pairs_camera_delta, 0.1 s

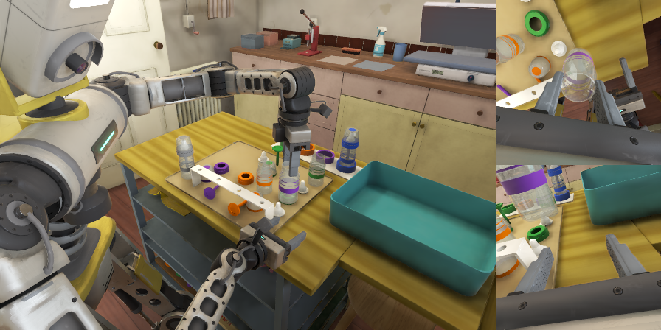R 101 160 768, 67 -23 70, 73 35 -59, 72. L 105 2 759, 1 85 53, 18 52 -84, 41. Base. Camera 603, -2 -85 -53

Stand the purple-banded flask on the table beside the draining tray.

R: position x=+0 y=+0 z=+0 | L: position x=+26 y=+35 z=-8 rotation rx=-0.2 ry=+2.3 rz=+1.0 grip=-5 | base forward=+0 left=+0 turn_left=+0.0
